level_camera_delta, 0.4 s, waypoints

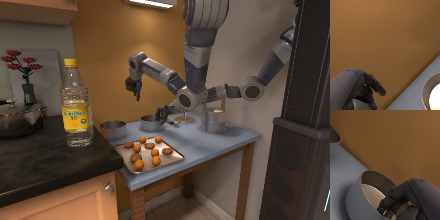R -29 349 1032, -25 93 28, -61 -37 70, 11, tips 15 33 124, 24 59 125, 6 59 125, -10 40 66, -21 39 60. L -156 190 1002, -6 98 16, 34 17 -92, 41, tips 15 -8 125, 15 -85 126, 6 -44 74, -10 -40 66, -22 -39 60. Base. Camera 403, 0 26 97, 100 0 0

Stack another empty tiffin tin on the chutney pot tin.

R500500501500500500490t499506500i500491500m500493500r500500500l500500500 L500500500500500500501t500500500i500499500m500500500r500500500l500500500 B500500500
